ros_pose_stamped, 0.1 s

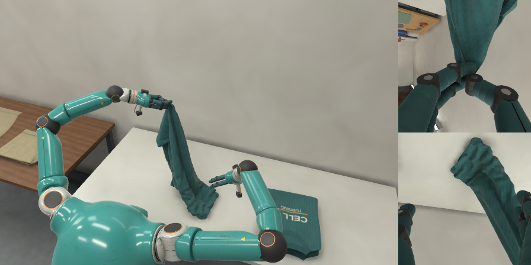R 412 -328 334, 44 36 -82, -52 85 9, 126, tips 0 -75 146, 12 74 147, -12 74 147. L 553 1 583, 53 -78 -33, 83 56 0, 0, tips 0 -3 142, 12 6 143, -12 -1 146. Base. Camera -549 -499 1319, 76 24 -60, 32 -95 2
right_pose: {position: {x: 0.4117, y: -0.3284, z: 0.3338}, orientation: {x: -0.248, y: 0.922, z: 0.123, w: 0.270}}
right_gripper: {position: 0.1261}
right_thumb: {thumb_x: 0.0000, thumb_y: -0.0749, thumb_z: 0.1456}
right_index: {index_x: 0.0115, index_y: 0.0736, index_z: 0.1467}
right_middle: {middle_x: -0.0115, middle_y: 0.0736, middle_z: 0.1467}
left_pose: {position: {x: 0.5529, y: 0.0010, z: 0.5835}, orientation: {x: 0.382, y: 0.721, z: -0.269, w: 0.511}}
left_gripper: {position: 0.0000}
left_thumb: {thumb_x: 0.0000, thumb_y: -0.0029, thumb_z: 0.1417}
left_index: {index_x: 0.0115, index_y: 0.0061, index_z: 0.1433}
left_middle: {middle_x: -0.0115, middle_y: -0.0008, middle_z: 0.1461}
base: {forward: 0.0000, left: 0.0000, turn_left: 0.000}

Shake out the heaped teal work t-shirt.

right_pose: {position: {x: 0.4116, y: -0.3284, z: 0.3338}, orientation: {x: -0.248, y: 0.922, z: 0.123, w: 0.270}}
left_pose: {position: {x: 0.5531, y: 0.0028, z: 0.6240}, orientation: {x: 0.376, y: 0.708, z: -0.277, w: 0.530}}
left_thumb: {thumb_x: 0.0000, thumb_y: -0.0217, thumb_z: 0.1293}
left_index: {index_x: 0.0115, index_y: 0.0209, index_z: 0.1344}
left_middle: {middle_x: -0.0115, middle_y: 0.0188, middle_z: 0.1341}
base: {forward: 0.0000, left: -0.0001, turn_left: 0.000}
